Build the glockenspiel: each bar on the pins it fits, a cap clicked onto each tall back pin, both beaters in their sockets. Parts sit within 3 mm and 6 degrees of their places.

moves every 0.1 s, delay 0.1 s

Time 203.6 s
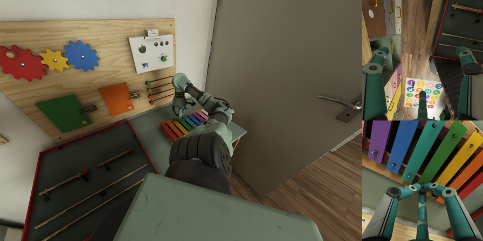C541 R495629409500600500418500442009t500488646i510505645m488506646e543587361 L356576238500600500526500597142t500582647i571459647m429459647e394522178 E425541

R501505499
R501505499
R501505499
R501505499e496508498
R501505499
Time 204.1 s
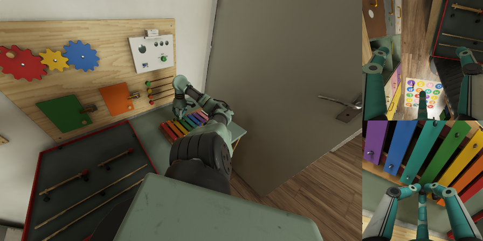C541 R495632409500600500418500442009t500488646i510505645m488506646e543589360 L356576238500600500526500597142t500582647i571459647m429459647e394522178 E425541

R501504498
hold
hold
Ri484491490m520488487
R501498499
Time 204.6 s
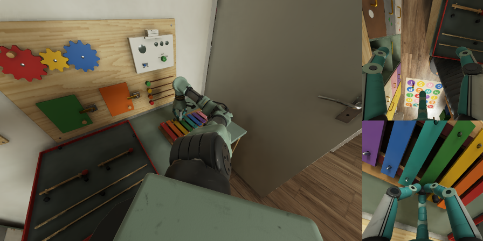C541 R495633409500600500418500442009t500488646i509506645m488506646e543591360 L356576238500600500526500597142t500582647i571459647m429459647e394522178 E425541

hold
Rt499512494i486493492m517490490
Rt500505498i494497497m507495496
Rt500499500i500501500m499500500
Rt500498500i501501500m498501500
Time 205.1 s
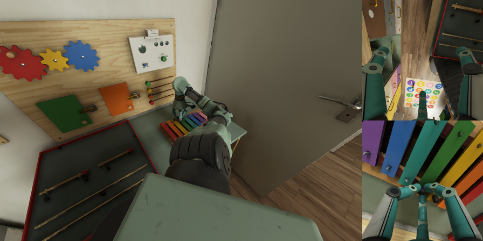C541 R495633409500600500418500442010t500487646i510506646m488507646e543591360 L356576238500600500526500597142t500582647i571459647m429459647e394522178 E425541

Rt500497500i502501500m498501500
Rt500496500i503501500m497501500
hold
Rt500498500
Rt500499500i503502500m499501500
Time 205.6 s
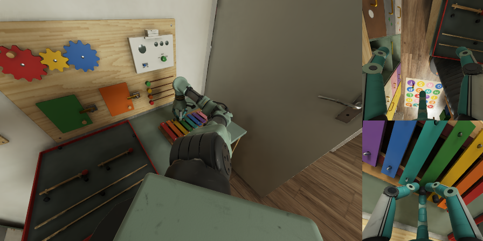C541 R495633409500600500418500442019t500482646i513508646m484509646e543591360 L356576238500600500526500597142t500582647i571459647m429459647e393522178 E425541

Rt500499500i503502500m499501500
Rt500498500i503502500
R500495499
R500491499
R499487499
R499486499
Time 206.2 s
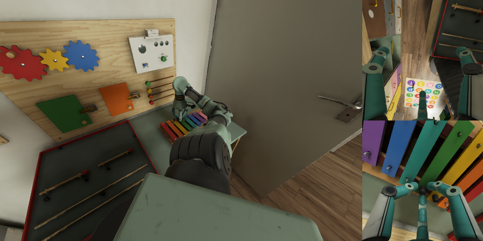C541 R495632409500600500418500442023t500480646i517510646m483509647e543590360 L356576238500600500526500597142t500582647i571459647m429459647e393522178 E425541

R499488499
hold
hold
hold
R501496499t500501500i499499500m502499500
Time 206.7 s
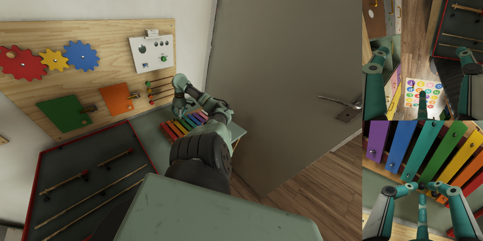C541 R494629409500600500418500442023t500480646i517510646m483509647e543588361 L356576238500600500526500597142t500582647i571459647m429459647e393522178 E425541

R501494499t500504500i497498500m504498500
R501493499m504498500
Rt500504501i497498501m504498500
Rt500504501i496498501m504498500
R501499499t500504500i496498500m504498500
